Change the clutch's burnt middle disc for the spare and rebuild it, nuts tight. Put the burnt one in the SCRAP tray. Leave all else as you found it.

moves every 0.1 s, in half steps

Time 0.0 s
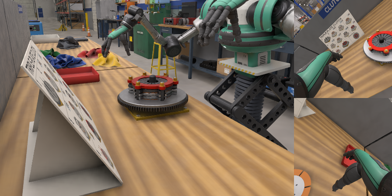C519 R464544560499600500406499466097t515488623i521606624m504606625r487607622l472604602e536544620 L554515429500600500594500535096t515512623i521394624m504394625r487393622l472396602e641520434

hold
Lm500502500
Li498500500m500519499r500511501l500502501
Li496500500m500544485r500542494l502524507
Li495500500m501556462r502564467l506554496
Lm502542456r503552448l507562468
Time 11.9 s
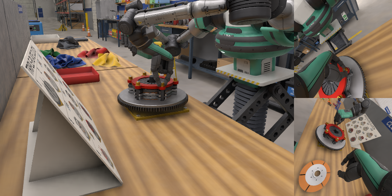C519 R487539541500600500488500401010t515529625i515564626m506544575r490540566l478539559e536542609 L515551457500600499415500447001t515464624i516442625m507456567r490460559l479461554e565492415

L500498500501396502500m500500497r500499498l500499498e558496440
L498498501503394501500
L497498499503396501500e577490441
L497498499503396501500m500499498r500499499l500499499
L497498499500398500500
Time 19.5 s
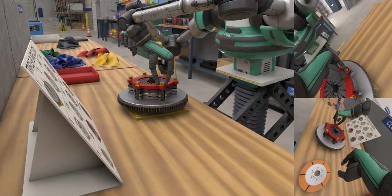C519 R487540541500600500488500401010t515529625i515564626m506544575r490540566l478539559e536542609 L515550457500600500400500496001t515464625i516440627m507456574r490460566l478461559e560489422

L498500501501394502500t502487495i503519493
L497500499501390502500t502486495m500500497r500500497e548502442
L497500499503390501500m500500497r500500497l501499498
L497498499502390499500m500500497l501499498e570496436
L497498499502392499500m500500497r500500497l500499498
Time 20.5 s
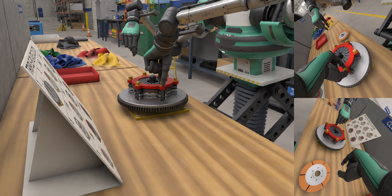C519 R487540541500600500488500401010t515529625i515564626m506544575r490540566l478539559e536542609 L515551457501600499538499407001t516465624i516443626m507456565r490459558l479460553e593484396

L498498501501418502500i502515495m500499497r499499499l500499499e541460496
L499496503501424502500e529462502
L502496504503428501500e518474504
L502498504502432499500i502513495r500499499l500499499e509494500
L502500504501432497500e496512497
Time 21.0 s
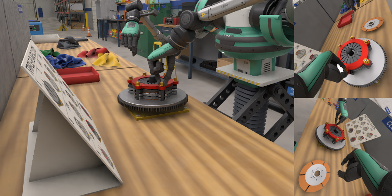C519 R487540540500600500488500401010t515529625i515564626m506544575r490540566l478539559e536542609 L515551457500600500588500453002t514466624i516443626m507455562r490458557l478458552e600477396

L501500502499430498500
L501500502499424498500
L499500503499420498500t505484495r500499500
L499500503496416497500
L501500502496410497500e427480542
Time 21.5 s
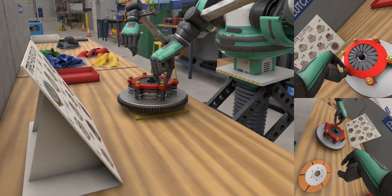C519 R487540540500600500488500401010t515529625i515564626m506544575r490540566l478539559e536542609 L514550457500600501598500521002t513465624i516443626m507455562r490457556l478458551e592476399

L501500502498404496500
L498500501498398496500e416484563
L498500501496394497500
L500500500496392497500e423492572
L498500501498392496500e433500569
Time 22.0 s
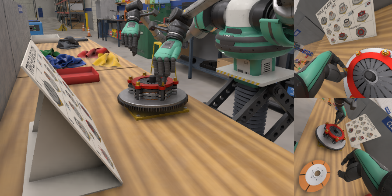C519 R487539541500600500488500401010t515529625i515564626m506544575r490540566l478539559e536542609 L515550457499600501542500591002t513465624i516443626m507455562r490457556l478458551e572473415

L498500501498390496500t506485495
L500500500498390496500e455500559
L500500500499394498500e467478564
L500498500499430498500
L498498501501472497500
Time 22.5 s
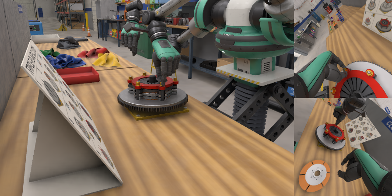C519 R487539541500600500488500401010t515529625i515564626m506544575r490540566l478539559e537541609 L515550457499600499456500590002t514465624i516442626m507455562r490457556l478458551e562471429

hold
hold
L500500500500500500500
hold
hold
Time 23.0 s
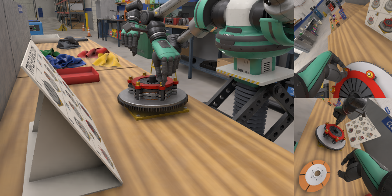C519 R487539541500600500488500401010t515529625i515564626m506544575r490540566l478539559e537542609 L515550457499600500454500589002t514465624i516442626m507455562r490457556l478458551e562472429

hold
L497500499t506486495i502513495
L497500499501502497500t503494498i501506498
L498500501501512497500t500501500i500499500
L498500501501528497500t500501500
L500500500501560497500t500502500i500498500
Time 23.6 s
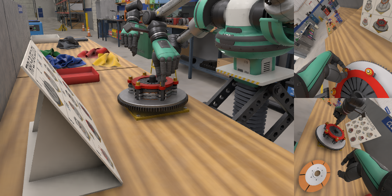C519 R487540541500600500488500401010t515529625i515564626m506544575r490540566l478539559e537542609 L514550457500600500468500595004t514467624i516441626m507455562r490457556l478458551e562471428

L503500501502590499500i500498500e531474474
L504498503500606500500t500504500i499496500
L505498502500608500500t501504500i499495500m500501505r500502503l501502503
L504500500500606500500i499497500m500501504r500501503l501503504e561488441
L502500499500606500500t501500500i500499499m499501508r500502507l500501504
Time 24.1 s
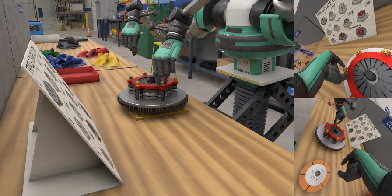C519 R487540541500600500488500401010t515529625i515564626m506544575r490540566l478539559e537542609 L515550457500600500559500581011t515471624i515436626m507456566r490458559l479460554e574466417

L500500500502606499500m499500505r500500504l500501502e575506433
L500498500503604501500r500501503l500500502
L501498502504600503500m500500502r500500502e579540431
L501500502502596504500m500500502l500500502
L499500498501592502500m500500502r500500502e562554450
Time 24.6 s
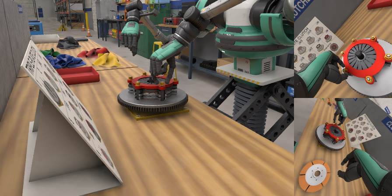C519 R487539541500600500488500401010t515529625i515564626m506544575r490540566l478539559e537541609 L514550457500600499600500501009t515470624i515436625m506456572r490459564l478460557e594472400

L498500496503586501500m500500502r500500502l500500502
L497500495503580501500m500500502
L496498497502574504500r500501501
L495498498501572502500l501500501e500558484
L496500497500576500500e490582485
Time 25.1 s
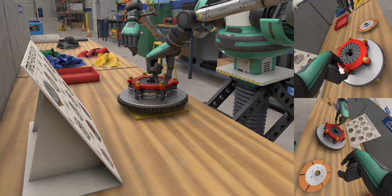C519 R487540541500600500488500401010t515529625i515564626m506544575r490540566l478539559e537542609 L514550457500600498575499434010t515471625i515436625m506456574r490460566l479460559e600483394

L498502496502582499500
L499500498502590499500l500501501
L499502503502598499500
L499500503500604500500
L499500503500606500500e420514542
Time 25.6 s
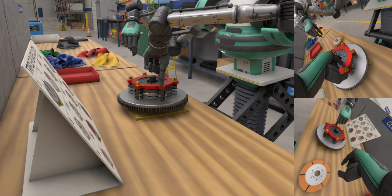C519 R487540541500600500488500401010t515529625i515564626m506544575r490540566l478539559e536542609 L514550457499600500497500400010t515471624i515436625m506456574r490460566l479461560e588496397

L499500503500606500500
L501500502499606498500
L501502502497608499500e421496564
L501502502497608499500e429486566
L500500500497608499500
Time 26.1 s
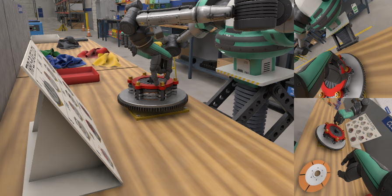C519 R487540541500600500488500401010t515529625i515564626m506544575r490540566l478539559e536542609 L514551458499600501416500446010t515471624i515436625m506456574r490460566l479461560e568496412

L502498499497608499500e453476560
L504498498496610500500e465452556
L503498496496602502500e475448546
L501498497497564499500
L501500497497524499500
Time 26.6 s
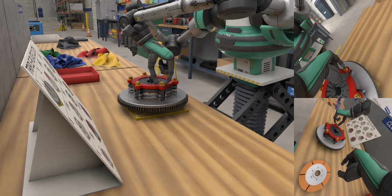C519 R487540541500600500488500401010t515529625i515564626m506544575r490540566l478539559e536542609 L515550458501600501402500521010t515471624i515436625m506456574r490460566l479461560e559488424

hold
hold
L500498500
hold
L501498502
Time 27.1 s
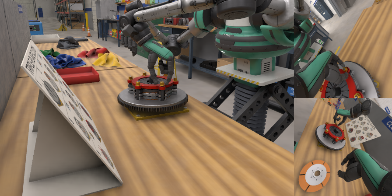C519 R487540541500600500488500401010t515529625i515564626m506544575r490540566l478539559e536542609 L514550458500600500402500522010t515471624i515436625m506456574r490460566l479461560e559488424

hold
L500498500
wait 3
Lt500495500i500504500
L500500500500498500500
L500498500500496500500t500495500i500504500
L500498500500494500500t500495500i500499500
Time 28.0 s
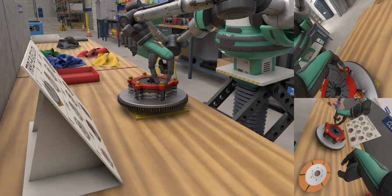C519 R487540541500600500488500401010t515529625i515564626m506544575r490540566l478539559e536542609 L514550458500600500402500520004t515466625i515438626m506456574r490460566l479461560e559488424

L500500500500486500500t500495500
L500500500500472500500t500495500
L500500500500440500500t500499499i500502499e513502482
L500500500500408500500t501495498i501508498m500500499r500499499l500500499
L501500497500394500500t501490496i502513496m500500497r500500497l501500497e536508450
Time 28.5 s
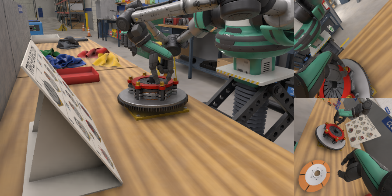C519 R487540541500600500488500401010t515529625i515564626m506544575r490540566l478539559e536542609 L514550458500600500402500478001t515463624i515437625m506456574r490460566l478461560e562489420

L501500497502390499500t502486495i502516495e548502442
L501498497502390499500i502513496m500500497r500500497l501499497
L502498499502390499500m500500497r500500497l501499497e571498434
L502498499501392502500t504487495m500500497r500500497
L504498498501394502500i502510497m500500497r500500497l500500498e581486444
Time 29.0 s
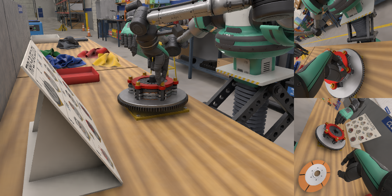C519 R487540541500600500488500401010t515529625i515564626m506544575r490540566l478539559e537542609 L514550457500600499466499406000t513461624i516441624m506456569r490460561l479460555e577489404

L504496500503396501500t505487496m500500497r500500497l500500498
Re499500498 L504496503503400501500e578474464
L504496503503406501500t506487496m500500497r500499498l500499498
L505496504503412501500e555458488
L506498506503418501500m500500497e541462496
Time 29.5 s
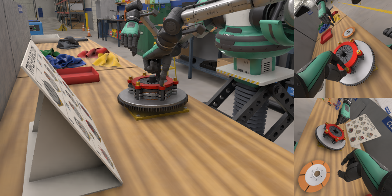C519 R487540540500600500488500401010t515529625i515564626m506544575r490540566l478539559e536542609 L514550457500600500552500414000t513462624i517442624m506456565r491459558l479460552e596482396

L505496509500422500500t507487495m500499498r499499499l500499499e529460502
L505496509500428500500e518470504
L504498511500432500500e507490501
L504498511500432500500t509486495i500507497r500499499e498510496
L504498511500430500500e488508500
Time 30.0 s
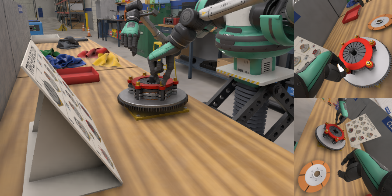C519 R487540540500600500488500401010t515529625i515564626m506544575r490540566l478539559e537542609 L514550456501600500594499466000t511463624i516443624m507455563r490458557l478459551e600478396

L503498510500426500500e474496510
L501498511499424498500t511486495r500499499e457484521
L500498512497418499500e439478534
L499498510497412499500e427476545
L497498511498404501500e416480555
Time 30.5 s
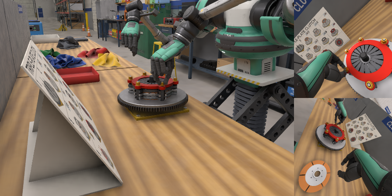C519 R487539540500600500488500401010t515529625i515564626m506544575r490540566l478539559e536542609 L515550456501600500593499538000t511462623i516442624m507455563r490457556l478459551e589475402

L494498510497400499500e412484564
L493498508497396499500e415490570
L492498507497394499500e422496573
L489498506497392499500e433498569
L489498504498392501500e440510565
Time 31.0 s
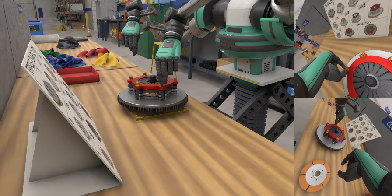C519 R487539541500600500488500401010t515529625i515564626m506544575r490540566l478539559e537542609 L516550457501600501523499597000t512462623i516441624m507455563r490457556l478459551e569472418

L489498501498390501500e454500562
L490498499497394499500e465484565
L489498497497430499500e480486543
L491498496
hold
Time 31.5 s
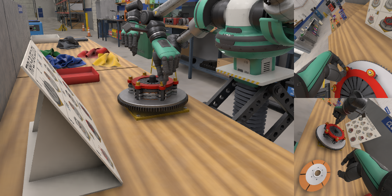C519 R487539541500600500488500401010t515529625i515564626m506544575r490540566l478539559e536542609 L516550458501600500454500589000t512461623i516440625m507455563r490457556l478459551e562471429

L492498493
L497502499500500500500
hold
hold
hold
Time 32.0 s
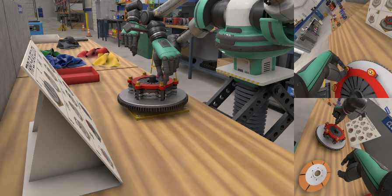C519 R487539541500600500488500401010t515529625i515564626m506544575r490540566l478539559e536542609 L516550459501600500454500589000t515461623i516440625m507455563r490457556l478459551e562471430

L493498492t507489496
L491498491499504503500t503495499i500504499
L491498491499512503500t500500499i500499500
L493498492500528500500t501501500i500499500
L494500494500560500500t502501500i500499500
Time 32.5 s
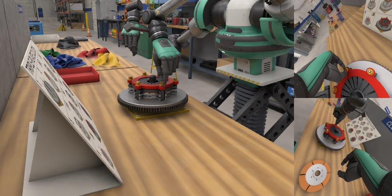C519 R487540541500600500488500401010t515529625i515564626m506544575r490540566l478539559e536542609 L515550458501600500463500593003t513464624i515438625m507455563r490457556l478459551e563470429

L498500496501592502500t502500500i500499500e532472475
L502498499501606502500
L504498498500608500500t502498499i500500499
L502498499500606500500i500502500e559488442
L502500499501606502500t501497499
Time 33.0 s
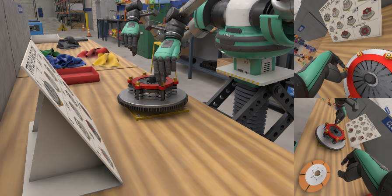C519 R487540541500600500488500401010t515529625i515564626m506544575r490540566l478539559e536542609 L515550457501600500551500586005t516466624i516438624m507455563r490457556l478459551e574465418

L502500499501606502500e577504432
L502500499501604502500t499496499
L500498500501602502500e579542429
L500498500502598504500t498496499
L499498498504592503500e563556449
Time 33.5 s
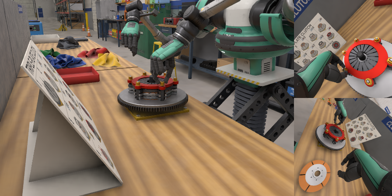C519 R487540541500600500488500401010t515529625i515564626m506544575r490540566l478539559e536542609 L515550457500600499600500510003t516465624i515439625m507455563r490457556l478459551e594472401

L499500498503586501500i500501499
L495500496501580502500t498497498
L494498497502576504500
L492498498502574504500e503562480
L492498498501578502500e489586483
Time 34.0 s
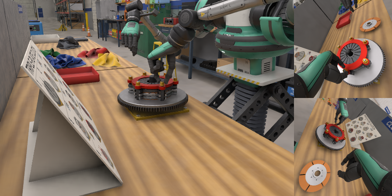C519 R487539541500600500488500401010t515529625i515564626m506544575r490540566l478539559e537542609 L515550458500600499580499440005t516467623i516440624m507455563r490457556l478459551e600483394

L494500494502582499500t497494498
L495502498502590499500t496493498
L495498503502598499500
L500502504502604499500t499495499e426524532
L500500504502606499500t500496500
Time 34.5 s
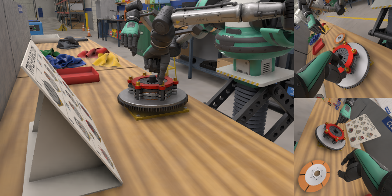C519 R487540541500600500488500401010t515529625i515564626m506544575r490540566l478539559e536542609 L514550457499600499507499400001t512463622i516439624m507455563r490457556l478459551e588495397

L500500504501606497500t501496500
L501502506499608498500t502497500i500501500e415506561
L502500504499608498500t502498500e422488566
L504500503499608498500t503499500
L504500503499610498500t502500500e440490565
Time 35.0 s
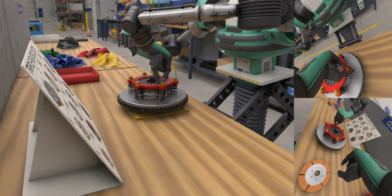C519 R487540541500600500488500401010t515529625i515564626m506544575r490540566l478539559e537541609 L514550458499600501421499438000t513462623i515438625m507455563r490457556l478459551e568496412

L503500501499608498500t502500500e452480558
L504498500497608499500i500503500e462456555
L504500498497600499500e475452546
L502498499497564499500t501499499
L502500499499524498500i501504499
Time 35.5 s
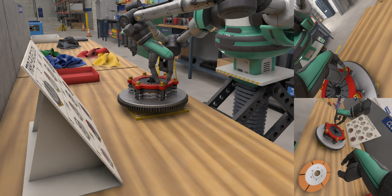C519 R487539541500600500488500401010t515529625i515564626m506544575r490540566l478539559e536542609 L515550458500600500402500520003t515464624i515437626m507455563r490457556l478459551e559488424

Li501505498
hold
L500498500t500497499
hold
Lt500499500i500503499m500502511r500503510l501502508
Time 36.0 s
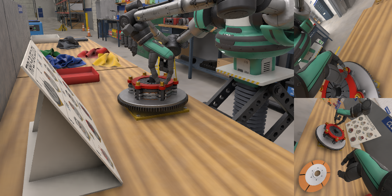C519 R487540541500600500488500401010t515529625i515564626m506544575r490540566l478539559e536542609 L515550458501600500402500522004t515465623i516438625m507455563r490457556l478459551e559488424

L500498500500498500500t500495499i501506498m500502508r500502508l501502506
Lt500493498i501508498m500500503r500500503l500501502
L500500500500496500500m500500497r500500497l500500498
L500500500500490500500t501493498i501508498r500500497
L500498500500480500500i501509497m500500497r500500497l501499498
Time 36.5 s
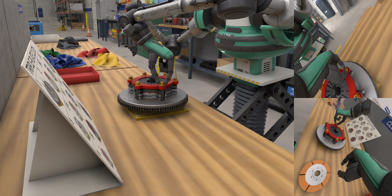C519 R487540541500600500488500401010t515529625i515564626m506544575r490540566l478539559e536542609 L515550458501600500401501516002t515464623i516439625m507457568r490459560l479460555e559488424

L499498498501456502500m500500497l501499498
L499500498501422502500t501497499i501505499m500500497r500499497l500499498e517504472
L499500498500400500500t501497499m500499498
L499500498500392500500t501495499i501506499r499499499l500499499e540504448
L500500500502390499500t501494499i501508498m500499499r499499499l500499499
